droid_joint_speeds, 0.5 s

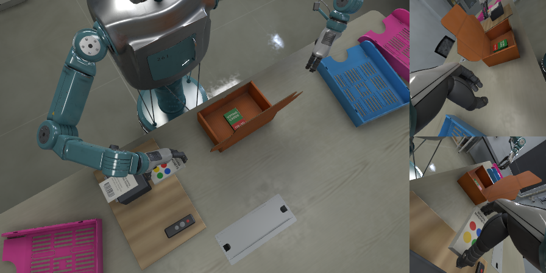R joints 59 53 -33 109 91 -82 -53, 509 -228 871, 22 0 -97, 0 100 0, 96, tips 15 -20 119, 21 110 121, 4 110 123. L joints 60 93 -44 102 121 -67 -51, 451 431 908, 0 0 -100, -57 82 0, 26, tips 15 -26 124, 21 -67 125, 4 -67 125. Torso joints 183. Base. Camera 745 -222 1744, -28 18 -94, 53 85 0

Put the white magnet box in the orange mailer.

[0.15, -0.42, -0.30, 0.38, -0.44, -0.01, 0.72, 0.00, 0.000, 0.000, 0.000, 0.000, 0.000, 0.000, 0.000, 0.000, 0.000, 0.00, 0.00, 0.00, 0.00, 0.00, 0.00, 0.00, 0.73, 0.000, 0.000, 0.000, 0.000, 0.000, 0.000, 0.000, 0.000, 0.000, 0.000, 0.000, 0.000, 0.000]
